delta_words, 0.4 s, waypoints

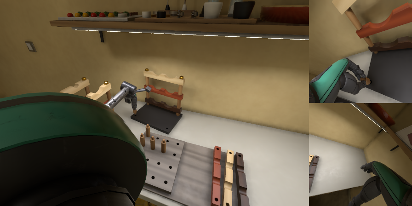R 429 194 93, 0 100 0, 82 0 57, 96, tips 15 -12 123, 21 106 124, 4 106 125, -13 107 122, -28 104 102. L -135 528 762, 0 100 3, 15 3 -99, 5, tips 16 -34 124, 24 -54 126, 6 -55 125, -10 -42 59, -22 -40 54. Base. Head 56 33. Camera 617, -1 55 84, 100 1 0

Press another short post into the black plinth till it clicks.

R near 1 L left 1 down 3 away 2 tipaway 0 close 5t500497499i500502499m500501500r500500500l500500500 B500500500
